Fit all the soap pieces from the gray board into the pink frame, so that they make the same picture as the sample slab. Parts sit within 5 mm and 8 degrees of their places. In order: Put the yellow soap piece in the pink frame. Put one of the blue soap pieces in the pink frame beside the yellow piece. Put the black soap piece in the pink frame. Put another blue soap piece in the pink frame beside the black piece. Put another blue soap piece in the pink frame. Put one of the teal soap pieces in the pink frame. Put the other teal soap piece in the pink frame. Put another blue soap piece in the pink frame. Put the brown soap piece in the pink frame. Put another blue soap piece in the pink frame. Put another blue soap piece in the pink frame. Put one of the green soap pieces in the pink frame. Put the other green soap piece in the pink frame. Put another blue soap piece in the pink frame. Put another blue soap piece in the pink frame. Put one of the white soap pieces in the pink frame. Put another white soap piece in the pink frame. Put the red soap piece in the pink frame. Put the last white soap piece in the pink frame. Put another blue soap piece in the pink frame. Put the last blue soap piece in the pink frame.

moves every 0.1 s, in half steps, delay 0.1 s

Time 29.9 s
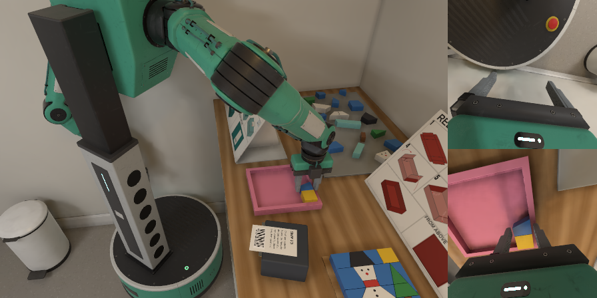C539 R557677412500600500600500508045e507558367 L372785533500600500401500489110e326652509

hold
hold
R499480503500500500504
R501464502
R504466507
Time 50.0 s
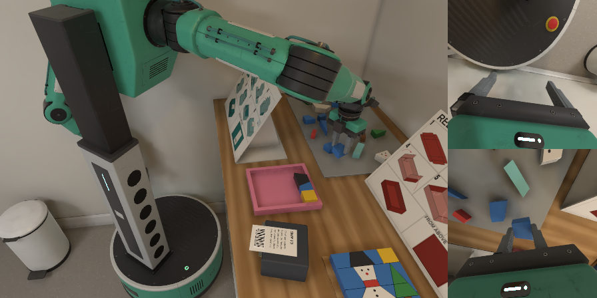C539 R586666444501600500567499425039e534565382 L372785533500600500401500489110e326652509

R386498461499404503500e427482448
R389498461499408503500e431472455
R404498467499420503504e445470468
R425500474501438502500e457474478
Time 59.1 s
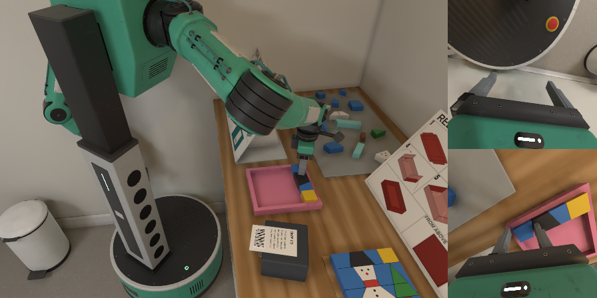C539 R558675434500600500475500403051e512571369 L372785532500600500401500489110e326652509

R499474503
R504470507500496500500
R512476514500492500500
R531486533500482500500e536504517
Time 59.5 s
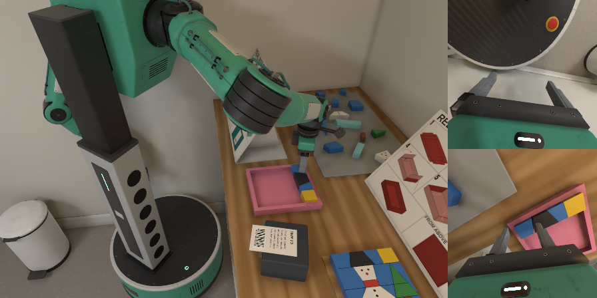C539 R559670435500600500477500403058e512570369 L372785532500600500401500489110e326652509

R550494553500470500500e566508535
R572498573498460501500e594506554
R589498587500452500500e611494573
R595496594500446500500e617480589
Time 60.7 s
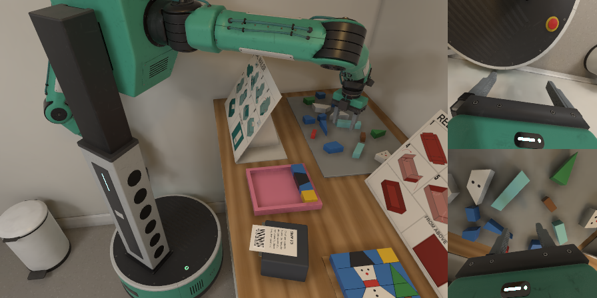C539 R609669487499600500571500430058e564566422 L372785533500600500401500489110e326652509

R576496605502444499500
R572496607501444497500
R570496606501444497500
R558496592501452497500
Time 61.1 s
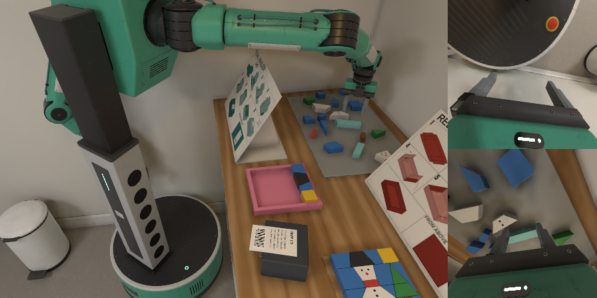C539 R628669514499600500595501470058e571572458 L372785533500600500401500489110e326652509

R544496574499462498500
R528500549499474498500
R515506528502484499500
R508510511502490499500
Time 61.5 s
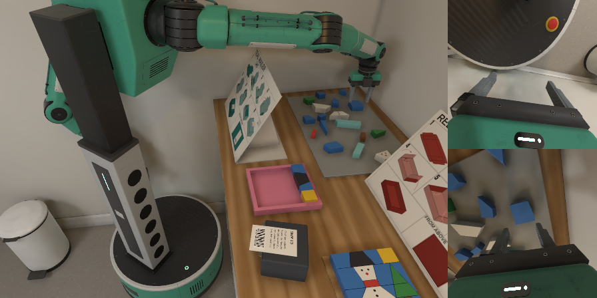C539 R636669528499600500600501494058e569578474 L372785533500600499401500489110e326652509

R505510504
R500506500
R497500499499500498500
hold
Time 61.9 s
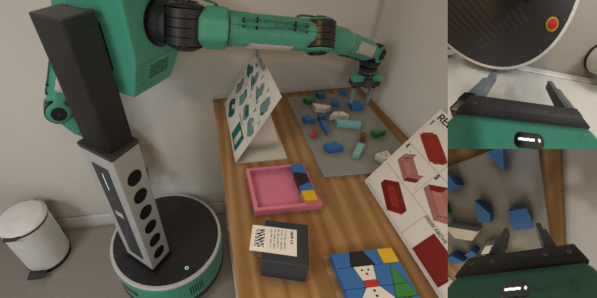C539 R638671530499600500600501498058e568581479 L372785533500600500401500489110e326652509

hold
hold
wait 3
R496494497
hold
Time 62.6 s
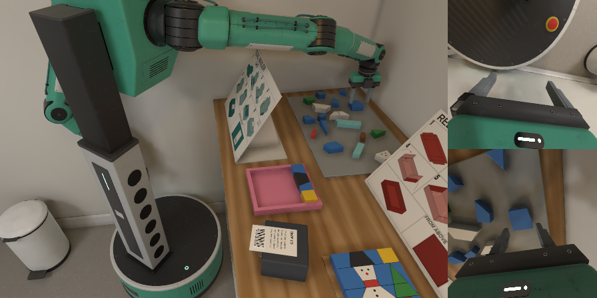C539 R638671529500600500600500499058e568581478 L372785533500600500401500489110e326652509

hold
hold
R497508499
R496516497
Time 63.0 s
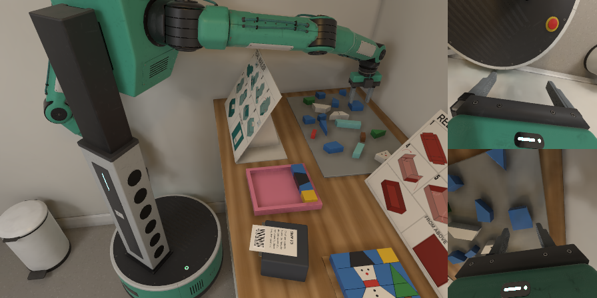C539 R638671529500600500600500498058e568581478 L372785533500600500401500489110e326652509

R495522498
R496520497
R497512499
R497500499
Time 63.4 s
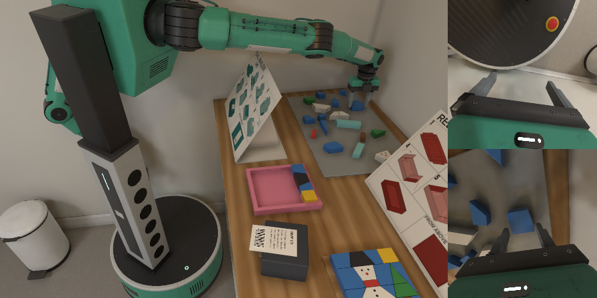C539 R638676529500600500600500498058e567584480 L372785533500600500401500489110e326652509

hold
hold
hold
R497496499500500500484
hold
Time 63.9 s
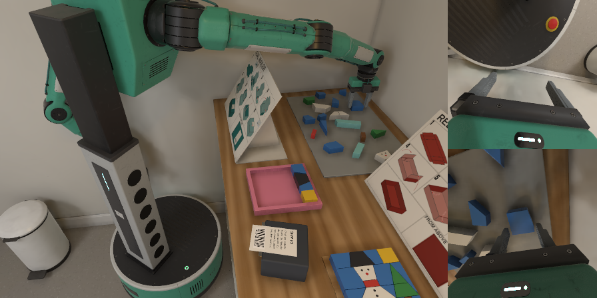C539 R638676529500600500600500498058e567585481 L372785533500600500401500489110e326652509

hold
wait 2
R497498499500500500493
R497498499500500500504
hold
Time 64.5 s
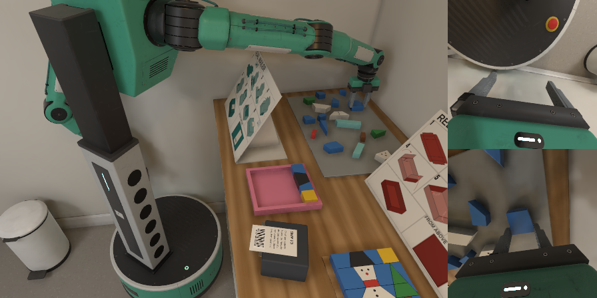C539 R638676529500600500600500498049e566585481 L372785533500600500401500489110e326652509

hold
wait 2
R497466499
R496440497
R495444491500502500500
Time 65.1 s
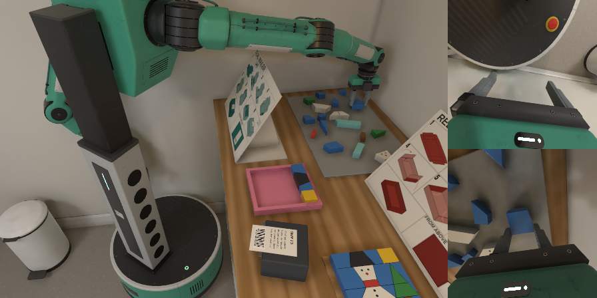C539 R638672529500600500600500499049e567583480 L373785533500600499401500489110e326652509

R490468481500506500500
R485480458500512500500
R478486433500520500500
R467490407502528499500
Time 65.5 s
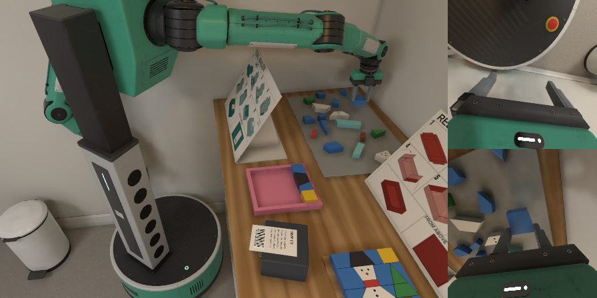C539 R636666523500600499600500492049e570576469 L372785533500600499401500489110e326652509

R454494388500534500500e497462375
R446494381500538500500
R441496384501538502500
R437498386501538502500
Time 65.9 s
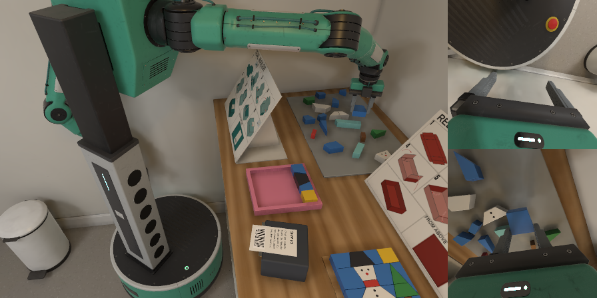C539 R625666496500600500593500463049e568567436 L372785532500600500401500489110e326652509

R434498388500538500500
R429496391498536501500
R421496394498536501500
R417498399500538500500
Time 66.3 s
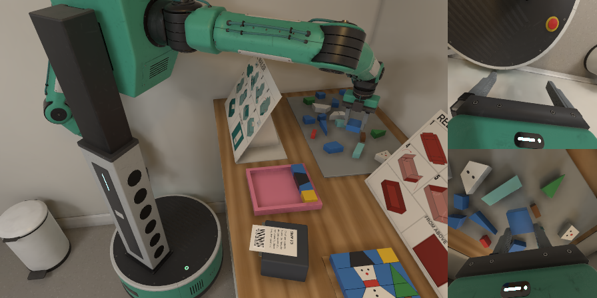C539 R610666472500600500579500439049e557566409 L372785533500600500401500489110e326652509

R415498403501538502500e425500397
R408496408501536502500e422504403
R404498413498536501500e416502409
R398498418498536501500e413494417
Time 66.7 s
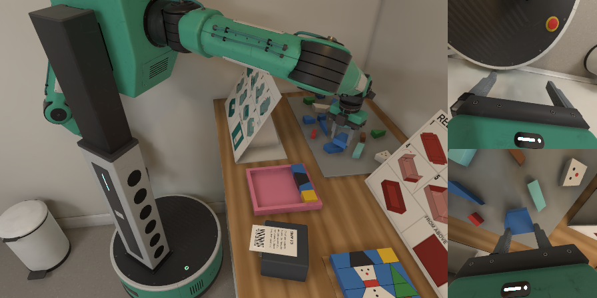C539 R591666452500600500559500419049e540566388 L372785533500600500401500489110e326652509

R393498426500536500500e408490424
R388498435500536500500e407486431
R383498442500536500500e406486441
R380498453500536500500e405486449
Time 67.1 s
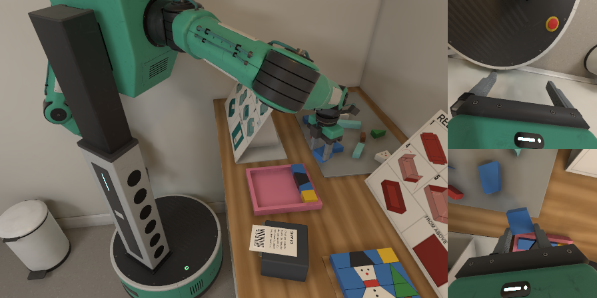C539 R567666437501600500535500406049e520563373 L372785532500600500401500489110e326652509

R380498462501534502500e407486457
R394498475499530503500e421490467
R415500489498524501500
R442504497500516500500
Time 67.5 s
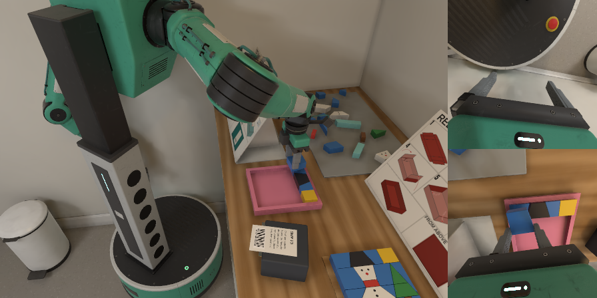C539 R546666431500600500515500401049e505561366 L372785532500600500401500489110e326652509

R463506499500510500500
R479510500
R489512501
R496508502500500500500
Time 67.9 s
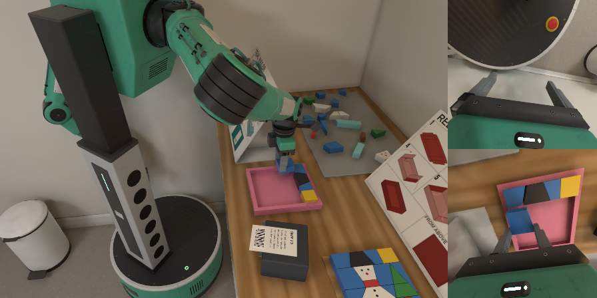C539 R539668431500600500509500400049e500561364 L372785532500600500401500489110e326653509

hold
hold
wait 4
R500500504
hold
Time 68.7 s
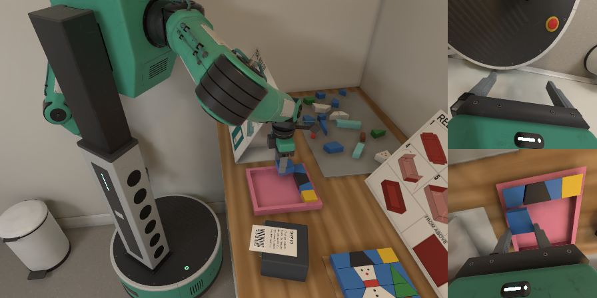C539 R539669431500600500508500400049e501562364 L372785532500600500401500489110e326653509

R501498502
hold
hold
hold
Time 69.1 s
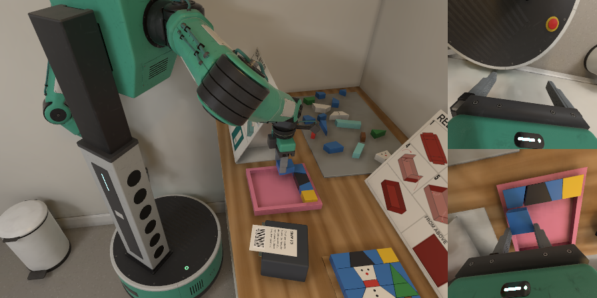C539 R539669431500600500509500400049e501562364 L372785532500600500401500489110e326653509

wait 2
R496500502
R496502502
R496504502
R498508501
R498516501e507514501
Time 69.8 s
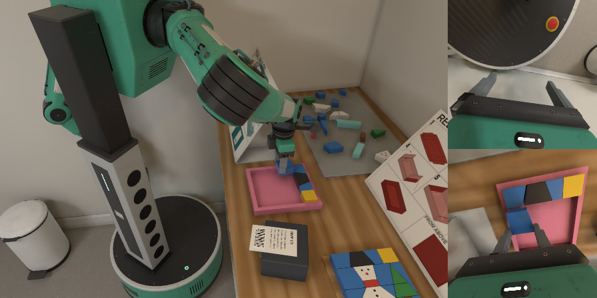C539 R539670431500600500509500400049e501562365 L372785532500600500401500489110e326653509

R499522503e505516502
R500522504
R500520504
R500512504
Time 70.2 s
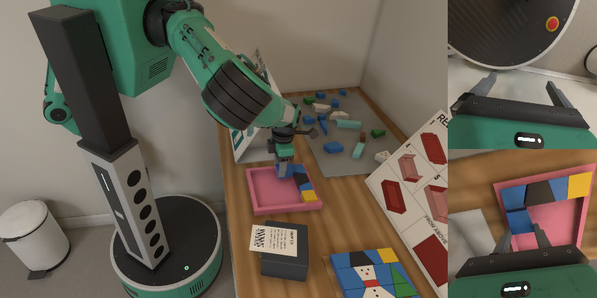C539 R539675431500600500508500400049e504566365 L372785532500600500401500489110e326652509

R500504504
R499500503
hold
hold
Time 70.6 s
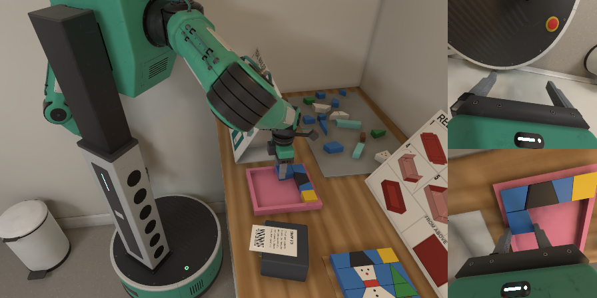C539 R539676432500600500509500400049e505566366 L372785532500600500401500489110e326652509

hold
hold
R498500501500500500510
R498500501500500500505
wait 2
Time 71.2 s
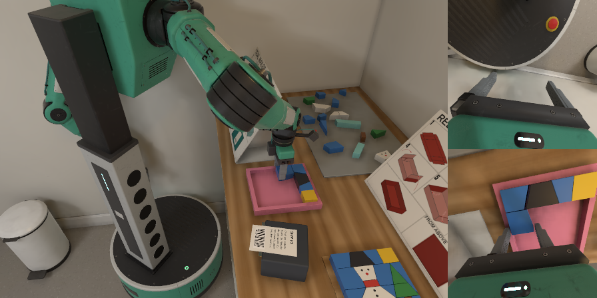C539 R539677432500600500509500400054e505566366 L372785532500600500401500489110e326652509

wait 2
R499480503
R501462502500502500500
R507464501500508500500
R517476502500516500500
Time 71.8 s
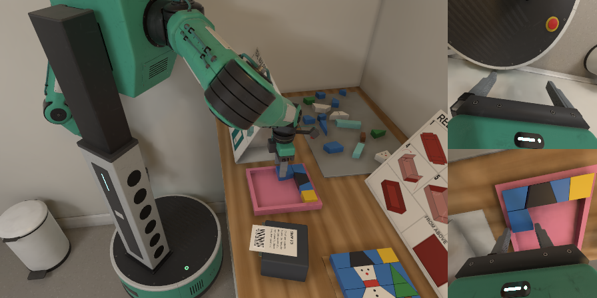C539 R540672432500600500507500400054e502563365 L372785532500600500401500489110e326652509

R543472504498534501500e500518500
R570466508498556501500
R598476518499580498500
R617490529499596498500e568546530
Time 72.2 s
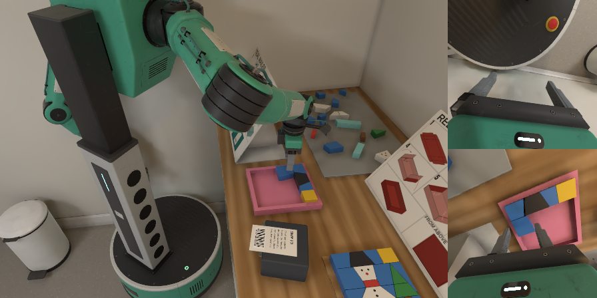C539 R551666433499600500474500403054e506568366 L372785532500600500401500489110e326652509

R624498538499604498500e583548542
R622498546499606498500e590536550
R618498553499606498500e598522561
R618496555499606498500e605496571
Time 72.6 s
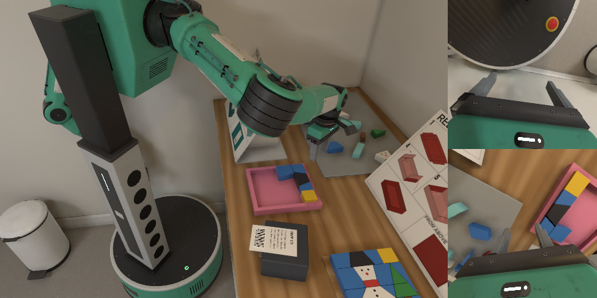C539 R578665441500600500414500449054e525576377 L372785532500600500401500489110e326652509

R618496555499606498500e611458582
R612500554499604498500e610442593
R597508546499590498500
R578516536499570498500
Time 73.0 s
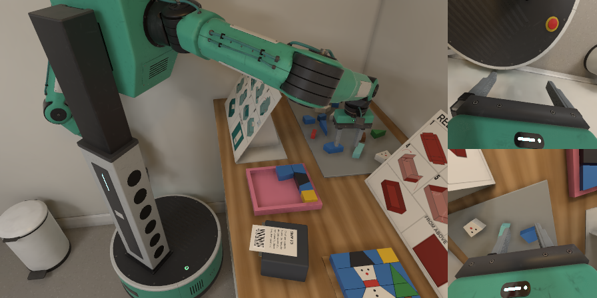C539 R603666453499600500403499524054e548568396 L372785533500600500401500489110e326653509

R552518522501548497500
R531518511499530498500
R515514503499516498500
R505512502501508497500
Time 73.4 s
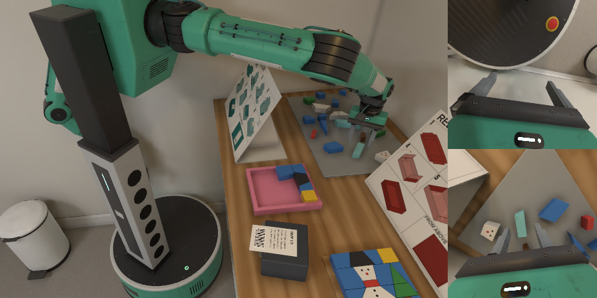C539 R614670458499600500416500554054e555567406 L372785533500600500401500489110e326652509

R500508500
R497500499500500500500
hold
hold
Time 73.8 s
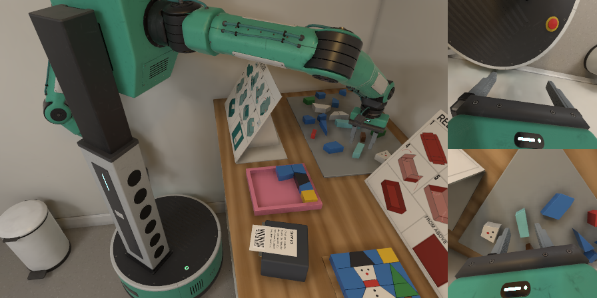C539 R615672458500600500417500556054e556567406 L372785533500600500401500489110e326652509

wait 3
R495498498
hold
hold
R497496499
hold
R497498499500500500478
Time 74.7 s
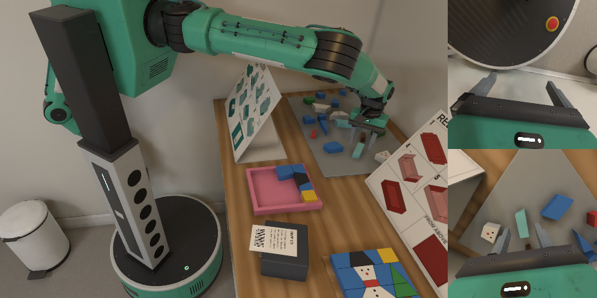C539 R614672458500600500417500556054e555567406 L372785533500600500401500489110e326652509

R497506499
R497516499
R497520499
R497520499
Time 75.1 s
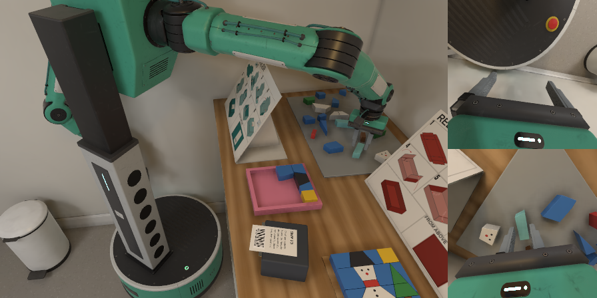C539 R614675457500600500417500556032e556567408 L372785533500600500401500489110e326652509

R498512501
hold
hold
hold
hold
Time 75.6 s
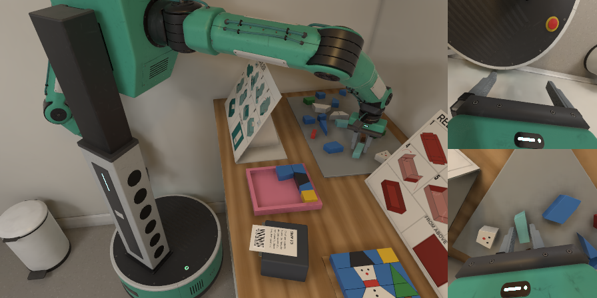C539 R614677458500600500417500556032e557567409 L372785533500600500401500489110e326652509

R497498499500500500484
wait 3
R497496499
hold
hold
R497466499
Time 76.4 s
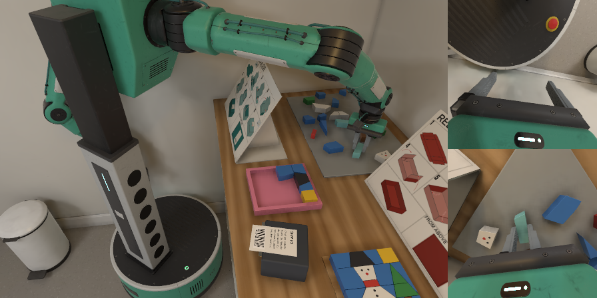C539 R614677458500600500417500556022e557567409 L372785533500600500401500489110e326652509

R497440499
R491446496
R481470490500496500500
R465484476500492500500e475494461
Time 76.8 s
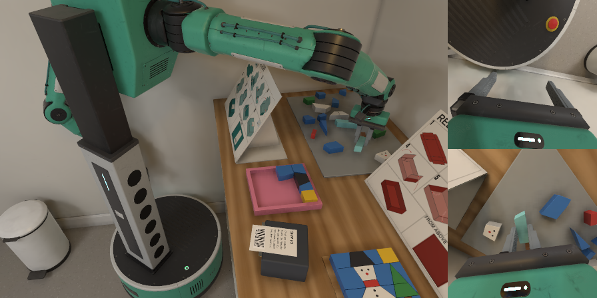C539 R613668457500600500417500556022e553567402 L372785533500600500401500489110e326652509

R445488461500488500500
R419492446500482500500
R400494440500478500500
R389496441500476500500
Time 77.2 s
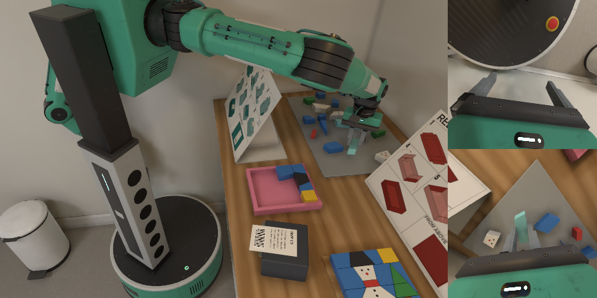C539 R600666448500600500411500546022e540565388 L373785533500600500401500489110e326652509

R388498446501476502500e419488432
R383498451501476502500e418484439
R384498455501478502500e416482445
R382498461500478500500e418476453
